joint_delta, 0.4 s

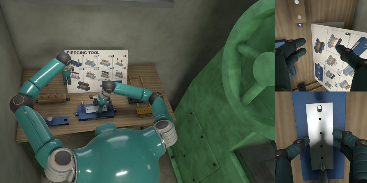R joints 63 37 -51 104 70 -87 79, 432 -32 51, 6 27 -96, 99 -16 2, 43, tips 0 -30 145, 12 30 147, -12 29 147. L joints 94 44 -65 77 80 -82 -140, 610 102 210, 34 -9 -94, 91 -22 35, 61, tips 0 40 146, 12 -39 147, -12 -39 147. Torso joints 486. Base. Camera -297 208 1216, 52 -37 -77, -38 -91 18

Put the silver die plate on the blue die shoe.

R513503508507514486505511t500493500i500507500m500508500 L500500500501500500500501t500501500i500500500m500500500 B500500500
